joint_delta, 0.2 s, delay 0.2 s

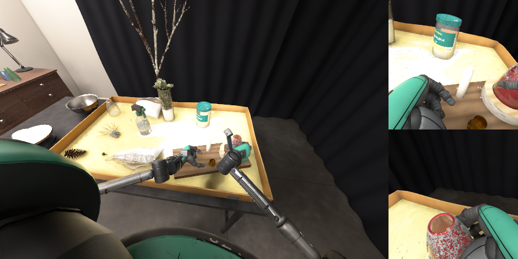R joints 23 13 -56 93 -31 -79 139, 527 -20 89, 68 34 -65, 45 -89 1, 68, tips 16 5 124, 21 87 125, 4 90 125, -13 88 122, -28 84 109. L joints -8 50 -35 123 -9 -37 114, 405 115 76, 34 -67 -66, -89 -45 0, 33, tips 15 -13 124, 15 -80 126, 6 -44 75, -10 -40 66, -21 -39 60. Torso joints 434. Base. Head 20 44. Camera 78 28 592, 67 25 -70, 34 -94 0

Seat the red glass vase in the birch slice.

R500500500500500500501485t500524498i499487500m501491499r500496500 L500500500500500500500501t500500500i500500500m500500500r500500500l500500500 B500500500
